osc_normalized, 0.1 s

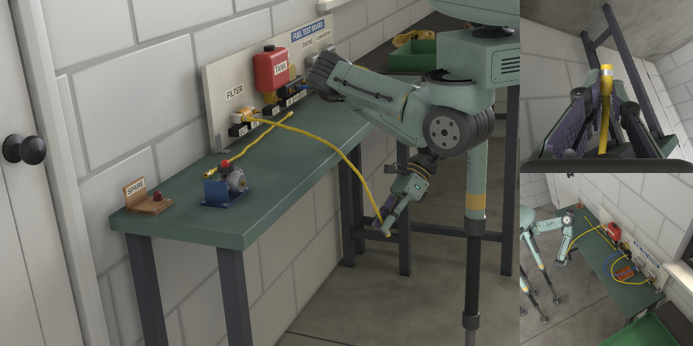R 288 -262 613, 70 27 -66, -8 95 30, 12. Base. Camera 865 1191 1361, -17 -92 -35, -97 22 -9

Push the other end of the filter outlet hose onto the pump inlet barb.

[-0.014, -0.038, 0.050, -0.058, 0.040, 0.027, 1.00, 0.000, 0.000, 0.000]
